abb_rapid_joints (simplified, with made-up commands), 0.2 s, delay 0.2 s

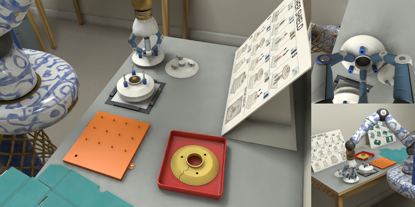R joints -13 43 46 106 -41 49 83, 371 336 26, 1 0 -100, 100 -5 1, 39, tips 0 -28 133, 24 14 132, -24 14 132. Torso joints 527. Base. Camera 729 -473 614, -28 67 -69, 94 34 -6
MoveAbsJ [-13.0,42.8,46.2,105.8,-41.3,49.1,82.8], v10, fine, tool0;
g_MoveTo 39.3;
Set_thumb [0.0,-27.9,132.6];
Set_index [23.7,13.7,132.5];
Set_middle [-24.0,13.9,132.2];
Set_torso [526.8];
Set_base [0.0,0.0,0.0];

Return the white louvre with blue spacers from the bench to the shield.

MoveAbsJ [-11.8,40.5,47.9,105.1,-38.8,51.6,80.9], v50, fine, tool0;
g_MoveTo 24.3;
Set_thumb [0.0,-24.6,131.0];
Set_index [19.2,10.9,130.2];
Set_middle [-20.9,11.9,130.7];
Set_base [0.1,-0.1,0.0];
